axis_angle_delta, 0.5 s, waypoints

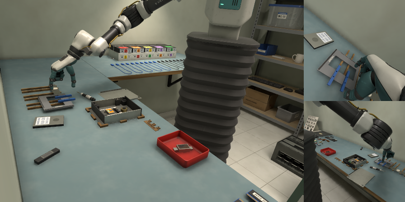R 341 -644 870, 2 -1 -100, 77 -63 2, 52, tips 15 1 125, 15 93 126, 6 43 74, -10 40 67, -21 39 60. Base. Camera 1118 -48 1226, -89 -21 -40, -27 96 9

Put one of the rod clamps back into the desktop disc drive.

position: 0.1 0.0 -4.5; rotation: -0.84 0.54 0.02 0.2; gripper: 5.2; thumb: 0.0 0.0 0.0; index: 0.0 0.1 0.0; middle: 0.0 0.0 0.0; ring: 0.0 -0.1 -0.1; little: -0.1 0.0 0.0
base: 0.0 0.0 0.0
